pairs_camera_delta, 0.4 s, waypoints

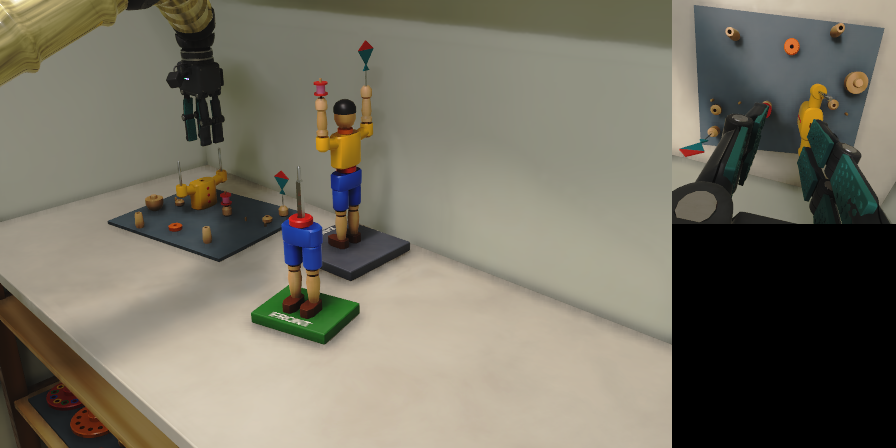R -275 -190 1502, 2 92 38, -68 -27 69, 42. Base. Camera 598, -3 -92 -39

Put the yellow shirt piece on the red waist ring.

position x=-23 y=+2 z=+54 rotation rx=+0.5 ry=-7.4 rz=-3.4 | base forward=+0 left=+0 turn_left=+0.0
